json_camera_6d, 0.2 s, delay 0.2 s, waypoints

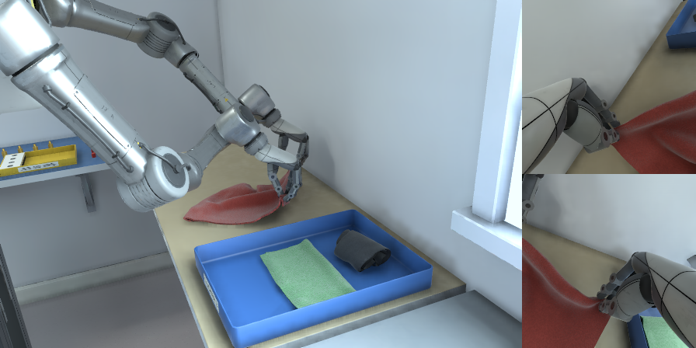R 66 51 1195, 8 93 37, 99 -5 -9, 0, tips 17 39 135, 28 54 136, 9 55 137, -11 51 132. L 105 -26 1387, 8 93 36, -99 3 16, 1, tips 16 -34 134, 25 -50 134, 5 -51 136, -11 -51 131. Base. Camera 571, -6 -93 -37
{"right": {"position": [0.066, 0.051, 1.195], "rotation": [0.066, -0.373, 0.925, 0.994, -0.054, -0.093], "gripper": 0.000, "thumb": [0.017, 0.039, 0.135], "index": [0.028, 0.054, 0.136], "middle": [0.009, 0.055, 0.137], "ring": [-0.011, 0.051, 0.132]}, "left": {"position": [0.105, -0.026, 1.387], "rotation": [-0.139, 0.373, -0.917, -0.987, 0.027, 0.161], "gripper": 0.001, "thumb": [0.016, -0.034, 0.134], "index": [0.025, -0.050, 0.134], "middle": [0.005, -0.051, 0.136], "ring": [-0.011, -0.051, 0.131]}, "base": [0.000, 0.000, 0.000]}

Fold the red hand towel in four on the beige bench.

{"right": {"position": [0.062, 0.030, 1.190], "rotation": [-0.004, -0.375, 0.927, 0.993, -0.112, -0.041], "gripper": 0.000, "thumb": [0.020, 0.070, 0.122], "index": [0.021, 0.038, 0.128], "middle": [0.006, 0.043, 0.131], "ring": [-0.011, 0.051, 0.132]}, "left": {"position": [0.099, -0.048, 1.383], "rotation": [-0.140, 0.368, -0.919, -0.987, 0.019, 0.158], "gripper": 0.000, "thumb": [0.019, -0.063, 0.123], "index": [0.020, -0.036, 0.128], "middle": [0.005, -0.042, 0.131], "ring": [-0.011, -0.051, 0.131]}, "base": [0.000, 0.000, 0.000]}
